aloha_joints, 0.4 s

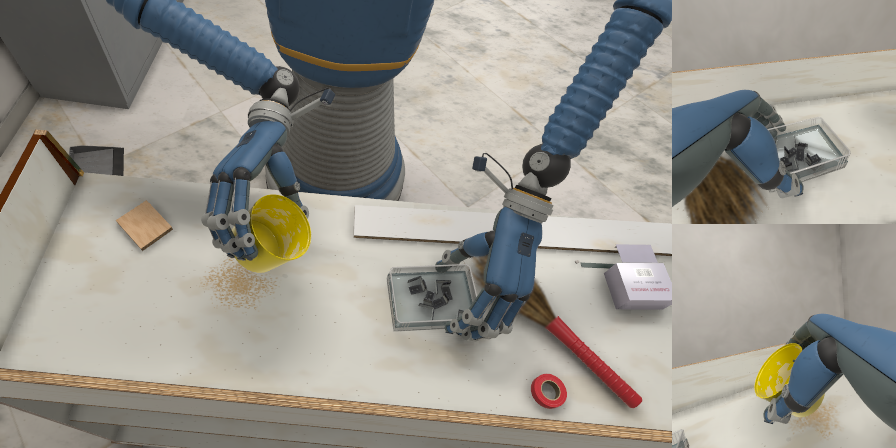R joints 91 25 65 104 2 79 -26, 846 -41 168, 71 37 -59, 68 -56 47, 116, tips 26 -4 199, 36 139 200, 7 137 200, -22 136 194. L joints 113 38 27 87 7 7 -25, 854 326 39, 16 -43 -89, -98 -19 -9, 115, tips 27 -1 199, 37 -141 200, 7 -141 200, -22 -140 193. Torso joints 226. Camera 1263 98 936, -52 -3 -86, -14 99 5
[1.978, 0.657, 0.467, 1.514, 0.116, 0.129, -0.433, 0.75, 0.027, -0.001, 0.199, 0.037, -0.141, 0.200, 0.007, -0.141, 0.200, -0.022, -0.140, 0.193, 1.595, 0.441, 1.142, 1.823, 0.031, 1.376, -0.450, 0.76, 0.026, -0.004, 0.199, 0.036, 0.139, 0.200, 0.007, 0.137, 0.200, -0.022, 0.136, 0.194, 0.226]

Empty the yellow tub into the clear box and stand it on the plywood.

[1.977, 0.660, 0.468, 1.514, 0.116, 0.129, -0.433, 0.65, 0.027, -0.025, 0.200, 0.037, -0.129, 0.200, 0.007, -0.134, 0.199, -0.022, -0.136, 0.193, 1.521, 0.638, 1.203, 1.952, -0.005, 1.437, -0.211, 0.66, 0.026, 0.016, 0.201, 0.036, 0.123, 0.200, 0.007, 0.129, 0.198, -0.022, 0.131, 0.194, 0.226]
